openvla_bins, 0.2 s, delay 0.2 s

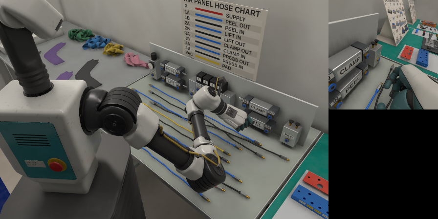R 321 57 1089, 38 44 81, 80 29 -53, 17, tips 17 25 106, 17 70 107, 6 44 74, -10 40 66, -22 39 60. Base. Camera 854, -7 -77 -63

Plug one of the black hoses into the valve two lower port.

127 130 128 131 130 134 45 128 128 128 128 128 128 128 128 128 128 128 128 128 128 128 128 128 128
